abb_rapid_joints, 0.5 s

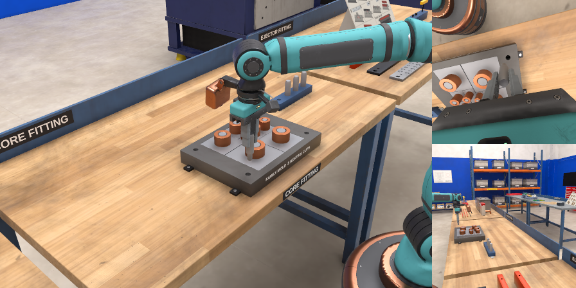R joints -44 -2 98 0 85 44, 476 397 1005, 0 -1 -100, 1 100 -1, 21. Camera -150 1231 1619, 57 -64 -51, -75 -66 -2
MoveAbsJ [-43.9,-2.2,97.5,-0.5,84.6,44.4], vmax, fine, tool0;
g_MoveTo 21.1;

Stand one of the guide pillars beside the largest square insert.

MoveAbsJ [-45.2,-1.6,100.2,-0.2,81.3,45.8], vmax, fine, tool0;
g_MoveTo 0.3;
